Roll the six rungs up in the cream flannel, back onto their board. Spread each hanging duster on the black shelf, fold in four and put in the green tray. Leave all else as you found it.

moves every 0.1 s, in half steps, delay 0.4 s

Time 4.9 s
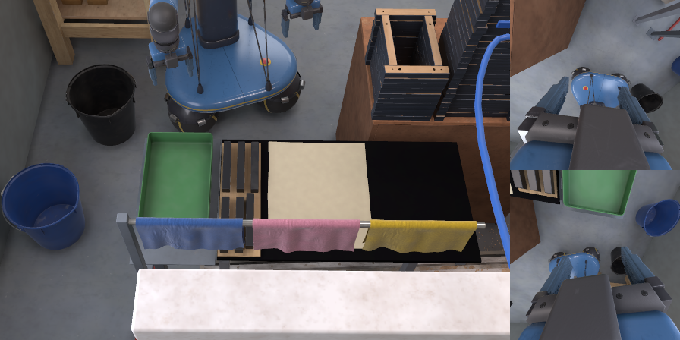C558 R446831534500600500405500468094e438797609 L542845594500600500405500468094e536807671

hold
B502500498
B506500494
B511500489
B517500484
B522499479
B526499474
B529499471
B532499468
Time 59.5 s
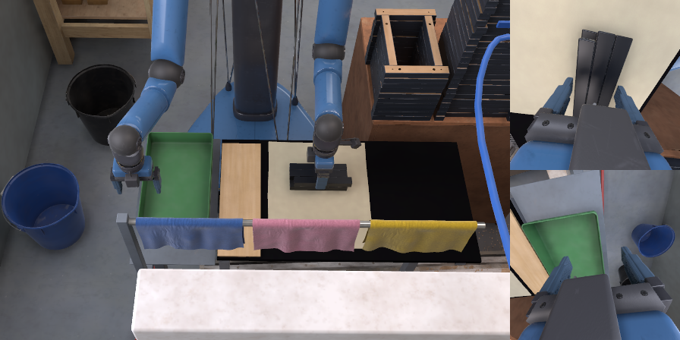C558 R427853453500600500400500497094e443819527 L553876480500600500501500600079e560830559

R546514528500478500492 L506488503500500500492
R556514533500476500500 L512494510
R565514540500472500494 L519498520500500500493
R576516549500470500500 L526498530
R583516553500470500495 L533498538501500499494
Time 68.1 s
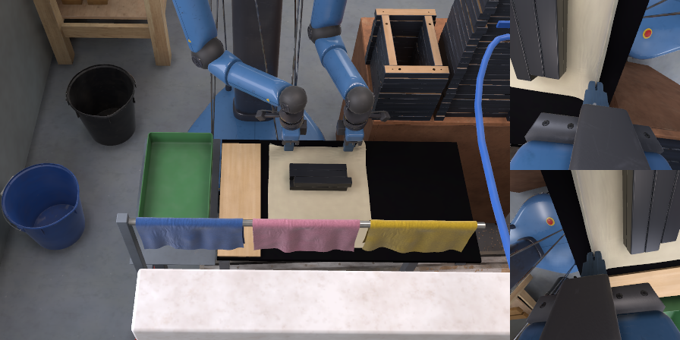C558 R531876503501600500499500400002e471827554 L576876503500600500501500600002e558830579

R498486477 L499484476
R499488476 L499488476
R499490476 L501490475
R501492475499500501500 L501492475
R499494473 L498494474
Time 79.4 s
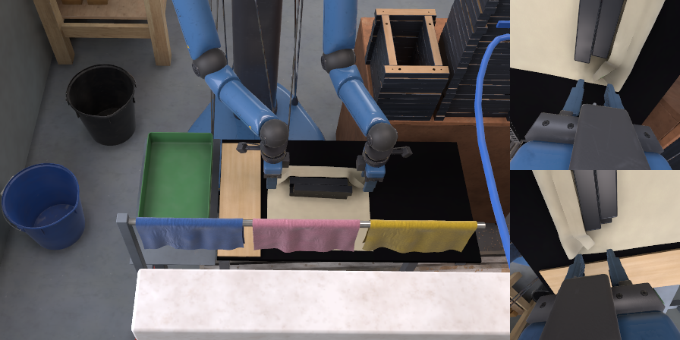C558 R518877476500600500499500400044e473824541 L588877473500600500501500600040e566828549

R504514502 L496512498
R503508500
L500502500
hold
hold
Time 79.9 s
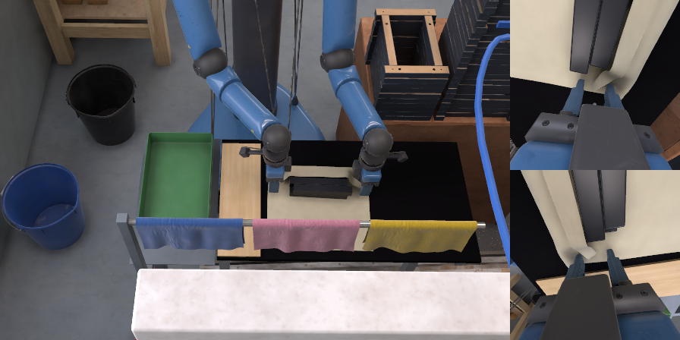C558 R519883476500600500499500400044e473823541 L586883473500600500501500600040e566828550

R500500500500500500491 L500498500500500500492
hold
hold
R499498499
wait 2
R500500500500500500492 L500500500500500500492
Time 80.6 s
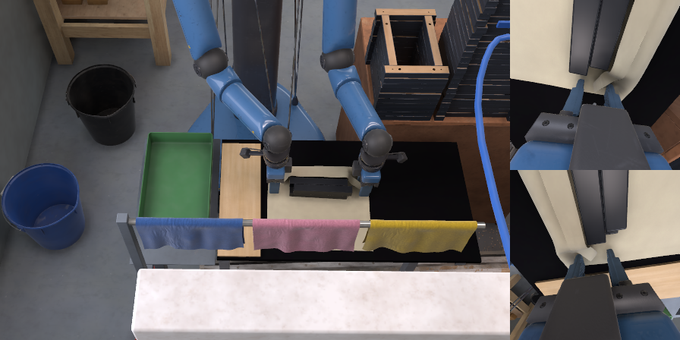C558 R520884476500600500499500400044e473823541 L586883473500600500501500600040e566828550

R501500499 L500500497
R502498496500500500491 L500498497500500500492
R500498494
R499498496500500500492 L499498499500500500493
R499498496 L500500497
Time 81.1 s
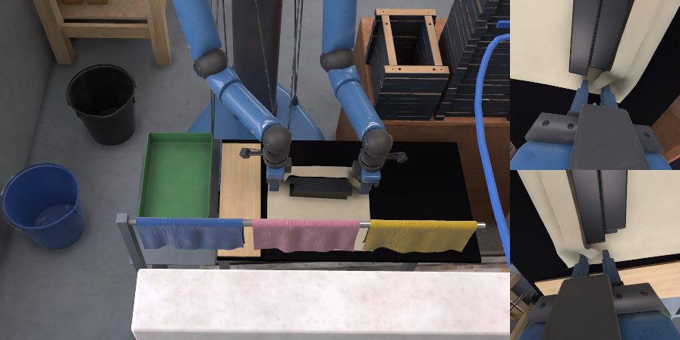C558 R520884476500600500499500400027e473823541 L586883473500600500501500600024e566828550

R499498496500500500497 L500500497500500500497
R500498497
R500498500500500500507 L500500500500500500507
R500500500500500500495 L499500501500500500495
R500500500 L500498500
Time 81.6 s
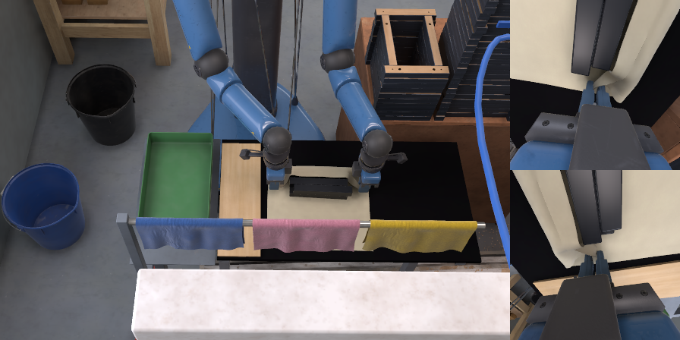C558 R520884475500600500499500400009e474823540 L586883472500600500501500600009e566828549

hold
hold
hold
hold
hold
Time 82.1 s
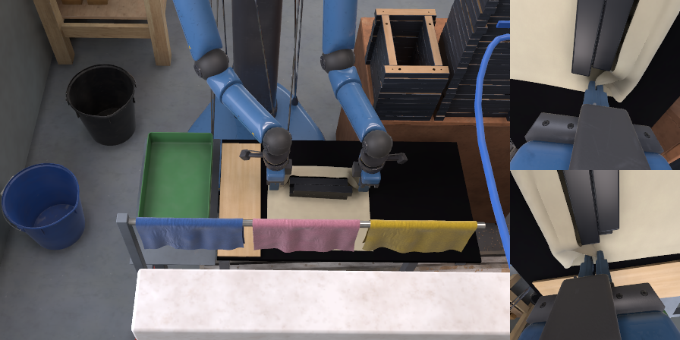C558 R520884474500600500499500400009e474823539 L586883472500600500501500600002e566828549

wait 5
R499496501 L501496501
R496492501 L503492503
R494486503 L504486504
R493482504 L504482504
R490478504 L504478504
R491478503 L505478506
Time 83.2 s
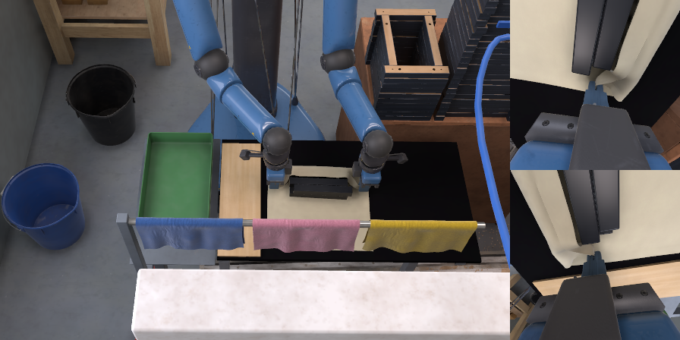C558 R520883474500600500499500400001e474823540 L586883472500600500501500600002e566828549

R493478504 L505480506
R493480504 L506480503
R493480504 L506480503
R493480504 L507480504
R493480504 L507480504
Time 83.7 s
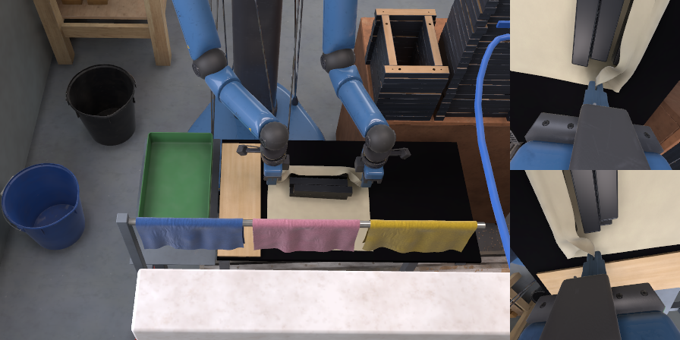C558 R517878475500600500499500400001e473823541 L587878473500600500501500600002e566828549

R493480504 L507482504
R494482503 L504484504
R496486501 L503488503
R499492501 L504492502
R499496501
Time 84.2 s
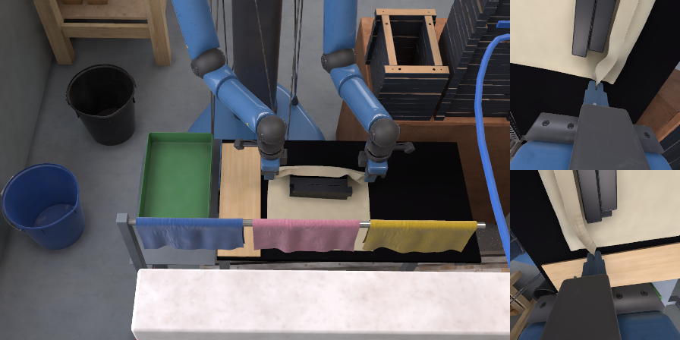C558 R516873476500600500499500400001e472824542 L589873474500600500501500600002e567828549

L500498500
hold
hold
hold
R501500499 L500500500
